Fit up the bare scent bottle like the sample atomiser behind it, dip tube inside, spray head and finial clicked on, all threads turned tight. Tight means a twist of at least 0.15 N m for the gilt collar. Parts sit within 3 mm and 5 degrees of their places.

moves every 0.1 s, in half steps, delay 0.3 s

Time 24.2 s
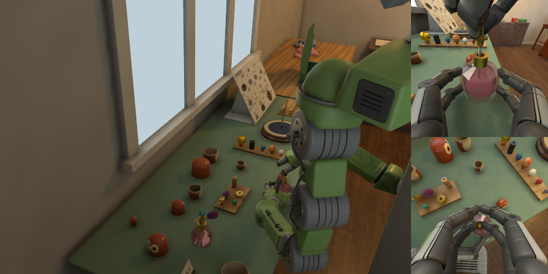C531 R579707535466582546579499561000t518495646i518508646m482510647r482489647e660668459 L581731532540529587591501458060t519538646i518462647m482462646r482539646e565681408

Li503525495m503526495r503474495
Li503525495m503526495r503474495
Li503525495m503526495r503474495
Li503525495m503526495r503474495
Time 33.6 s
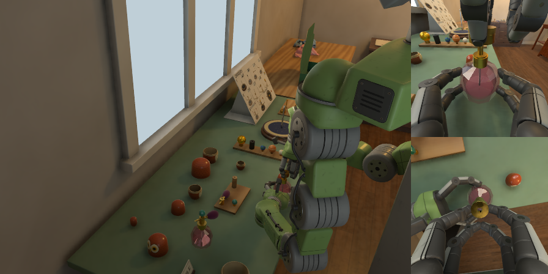C531 R585710530500600501557499582024t518481646i518521646m482507646r482498646e639659476 L581731532540529587591501458059t519538646i518462647m482462646r482539645e565681408

R502516499 Li503541486m503542487r503458486
R497510499500526500500 Li503541486m503542487r503458486
R492504492500570500500 Li503541486m503542487r503458486
R487502490500602500500 Li503541485m503542486r503458486
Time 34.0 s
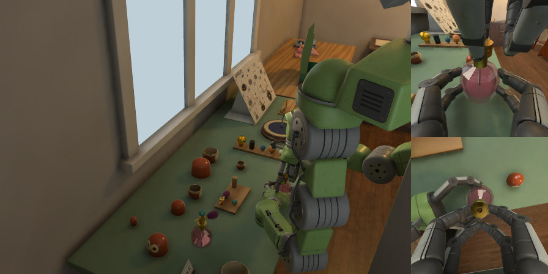C531 R585714529503600502557497582024t518481646i518521646m482507646r482498646e639660476 L581731532540529587591501458059t519538646i518462647m482462646r482539645e565681408

R483502492500616500500 Li503541485m503542486r503458486
R482502495498618501500 Li503541485m503542486r503458486
R482502499498618501500 Li503541486m503542487r503458486
R484502503498618501500 Li503541486m503542487r503458486
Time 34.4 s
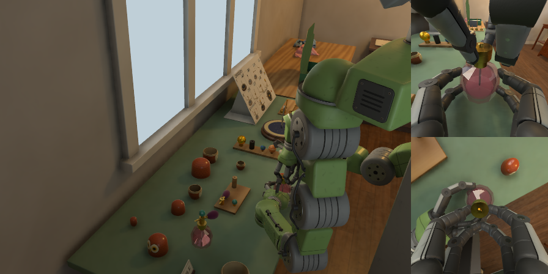C531 R583715528503600501587497549024t518481646i518521646m482507646r482498646e638662477 L581731532540529587591501458059t519538646i518462647m482462646r482538645e565681408

R485502506498618501500 Li503541486m503542487r503458486
R487502510497618499500 Li503541486m503542487r503458486
R490502513497618499500 Li503541486m503542487r503458486
R494502516500618500500 Li503541486m504542487r503458486
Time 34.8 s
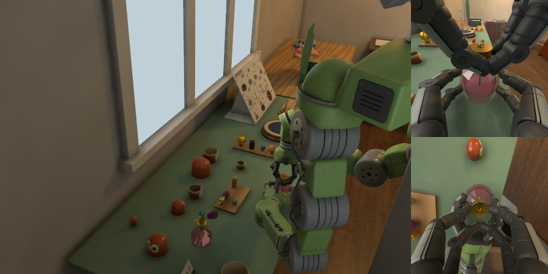C531 R579715528502600498593497464024t518481646i518521646m482507646r482498646e635666480 L581731532540529587591501458059t519538646i518462647m482462646r482539645e565681408

R498502516500618500500 Li504541486m504542487r503458486
R502502514498618501500 Li504541486m504542487r503458486
R506502515498618501500 Li504541486m504542487r503458486
R508502514498620501500 Li504541486m504542487r503458486
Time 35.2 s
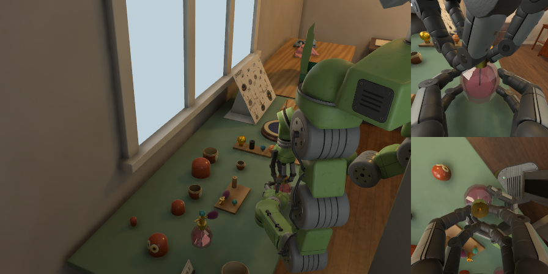C531 R577715531499600497531497405024t518481646i518521646m482507646r482498646e632669482 L581731532540529587591501458059t519538646i518462647m482462646r482539645e565681408

R512502512498620501500 Li504541486m504542487r503458486
R515502509498618501500 Li504541486m504542487r503458486
R518502505498618501500 Li504541486m504542487r503458486
R518502501498618501500 Li504541486m504542487r503458486
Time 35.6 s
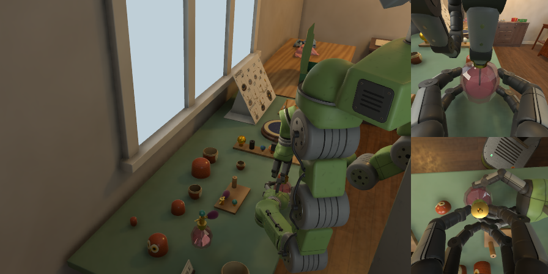C531 R578715535497600498445497416024t518481646i518521646m482507646r482498646e632673484 L581731532540529587591501458059t519538646i518462647m482462646r482539645e565681408

R518502497499618503500 Li504541486m504542487r504458486
R517502495501618502500 Li504541486m504542487r504458486
R516502491500618500500 Li504541486m504542487r504458486
R514502487498618501500 Li504541485m504542486r504458486
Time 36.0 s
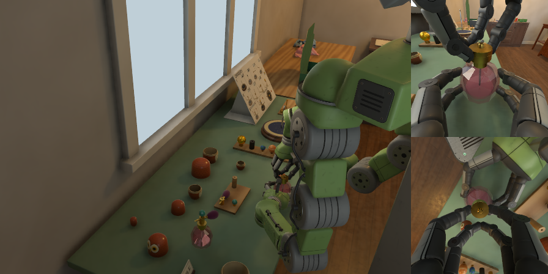C531 R581715537496600501401496489024t518481646i518521646m482507646r482498646e634676483 L581731532540529587591501458059t519538646i518462647m482462646r482539645e565681408

R511502484500618500500 Li504541485m504542486r504458486
R508502483500618500500 Li504541486m504542487r504458486
R505502482500616500500 Li504541486m504542487r504458486
R503500486500588500500 Li504541485m504542486r504458486
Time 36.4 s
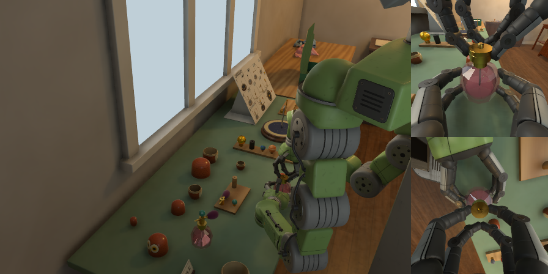C531 R585715535498600504429496570024t518481646i518521646m482507646r482498646e636678480 L581731531540529587591501458059t519538646i518462647m482462646r482539645e565681408

R501500493500542500500 Li504541485m504542486r504458486
R501502497500510500500 Li504541486m504542487r504458486
Li504541486m504542487r504458486
Li504541486m504542487r504458486
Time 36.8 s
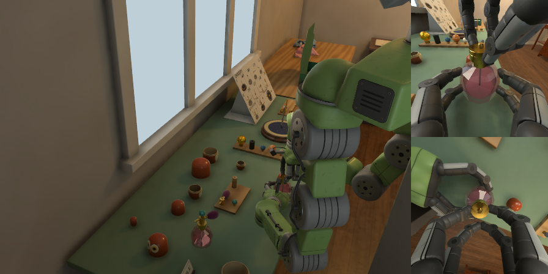C531 R586715532501600504501496600024t518481646i518521646m482507646r482498646e637679479 L581731532540529587591501458059t519538646i518462647m482462646r482539645e565681408

R500500500500498500500t500514495i500478492m500480490r500520489 Li504541485m504542486r504458486
R500502500500494500500t500501500i500499500m500499500r500501500 Li504541485m504542486r504458486
R501502502500484500500t500499500i500501500m500501500r500499500 Li504541485m504542486r504458486
R502500504499470498500t500499500i500501500m500501500r500499500 Li504541486m504542487r504458486
R501500506499444498500t500498500i500501500m500501499r500499499 Li504541486m504542487r504458486
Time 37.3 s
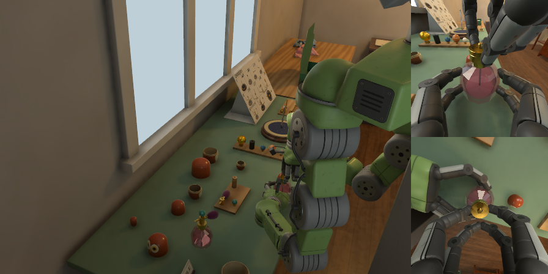C531 R586716532501600504506496600024t518481646i518521646m482507646r482497646e637680479 L581731532540529587591501458059t519538646i518462647m482462646r482539645e565681408

R497500512500412500500t500498499i500501499m500502499r500498499 Li504541486m504542487r504458486
R494500516500392500500t500491500i500508500m500512500r500488500 Li504541485m504542486r504458486
R491500515502384499500i500508500m500516500r500482500 Li504541485m504542486r504458486
R488498512503382501500t500495500i500505500m500514500r500481500 Li504541486m504542487r504458486
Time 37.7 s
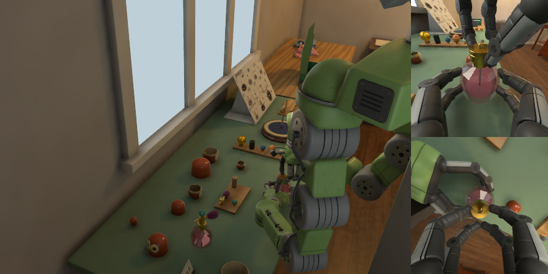C531 R586716533500600504481496598030t518478646i518524647m482510647r482495647e636679479 L581731532540529587591501458059t519538646i518462647m482462646r482539645e565681408

R484498509500380500500t500500501i500499500m500508500 Li504541486m504542487r504458486
R485500505500382500500t500503500i500497500 Li504541486m504542487r504458486
R483500501500382500500i500496500 Li504541485m504542486r504458486
R483500496500382500500t500502500 Li504541485m504542486r504458486
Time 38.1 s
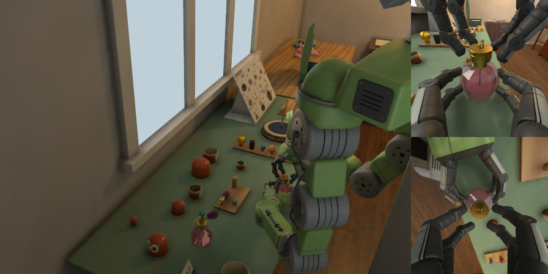C531 R584716536497600504414496551045t518470646i518531646m482523646r482479646e635678481 L581731532540529587591501458059t519538646i518462647m482462646r482539645e565681408

R483498492500382500500e492482506 Li504541486m504542487r504458486
R486498489502384499500e494480502 Li504541486m504542487r504458486e499494503
R487498486503382501500 Li504541485m504542486r504458486
R491500484501382502500 Li504541485m504542486r504458486
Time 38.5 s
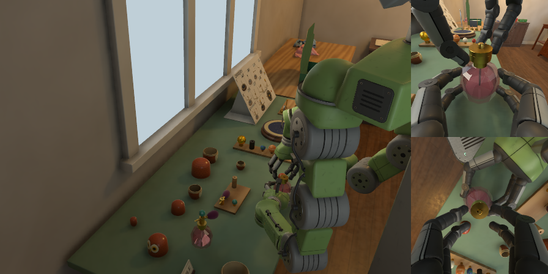C531 R580716537496600500406496465039t518473646i518527646m482526646r482473646e633675483 L581731532540529587591501458059t519538646i518462647m482462646r482539645e565681408

R495498483500382500500 Li504541486m504542487r504458486
R500500480500384500500 Li504541486m504542487r504458486
R503500481500384500500 Li504541485m504542486r504458486
R505500482500382500500 Li504541485m504542486r504458486
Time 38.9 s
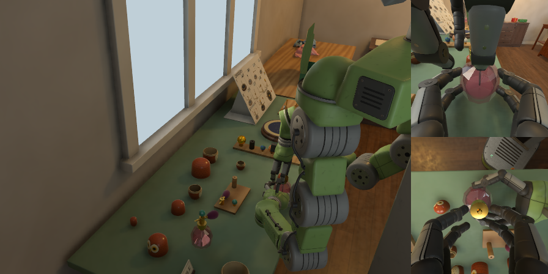C531 R577716534497600497468496405038t518473647i518527646m482526646r482473646e632672483 L581731532540529587591501458059t519538646i518462647m482462646r482539645e565680408

R511500484502382499500 Li504541486m504542487r504458486
R513500485502384499500 Li504541486m504542487r504458486
R515498489500384500500 Li504541485m504542486r504458486
R517498493500384500500 Li504541485m504542486r504458486
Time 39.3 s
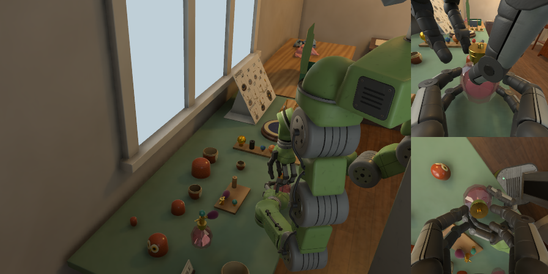C531 R577716530501600496553496415038t518473647i518527646m482526646r482473646e633668482 L581731532540529587591501458059t519538646i518462647m482462646r482539645e565680408

R518500497500384500500 Li504541485m504542486r504458486
R515500500500410500500 Li504541486m504542487r504458486
R509500500500456500500 Li504541486m504542487r504458487
Li504541485m504542486r504458486
